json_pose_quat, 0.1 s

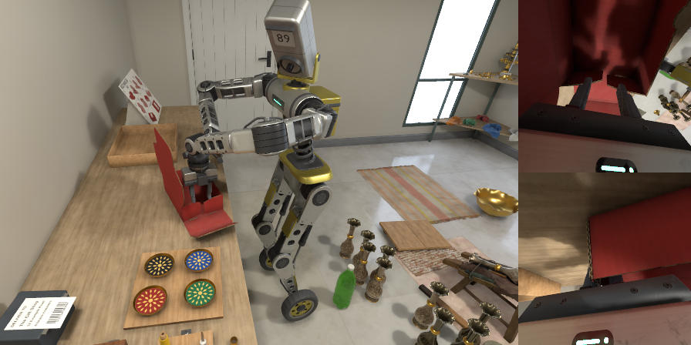R 478 -58 36, 59 8 -80, -15 99 -1, 12. L 452 162 82, 1 0 -100, -100 -10 -1, 46. Base. Camera 556 1011 706, -30 -80 -53, -94 33 3
{"right": {"position": [0.478, -0.058, 0.036], "rotation": [0.315, -0.073, 0.946, 0.018], "gripper": 0.012}, "left": {"position": [0.452, 0.162, 0.082], "rotation": [0.002, -0.741, 0.671, -0.003], "gripper": 0.046}, "base": [0.000, 0.000, 0.000]}

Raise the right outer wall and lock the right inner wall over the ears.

{"right": {"position": [0.480, -0.063, 0.015], "rotation": [0.307, -0.060, 0.950, 0.001], "gripper": 0.009}, "left": {"position": [0.452, 0.163, 0.074], "rotation": [0.000, -0.741, 0.672, 0.000]}}
